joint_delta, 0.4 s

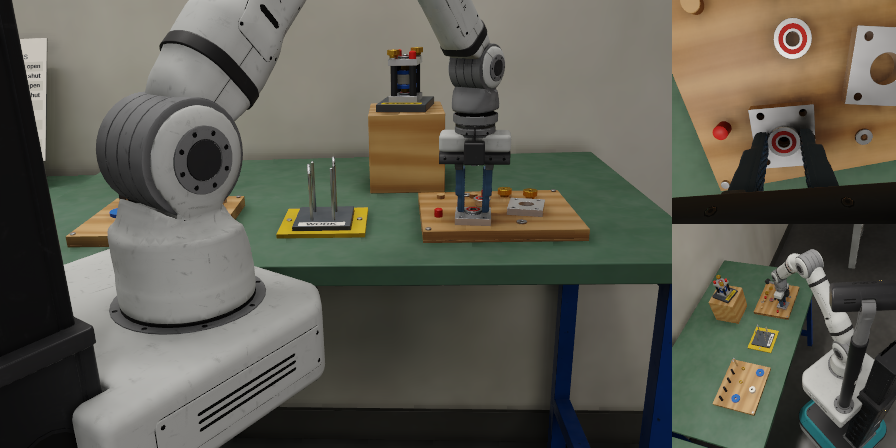R joints 5 39 100 0 40 -32, 611 -49 47, 0 0 -100, 45 -89 0, 29. Torso joints 522. Base. Camera -334 -543 383, 72 61 -33, 63 -78 -4

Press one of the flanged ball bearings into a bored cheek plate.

R500503500500497500471 B500500500
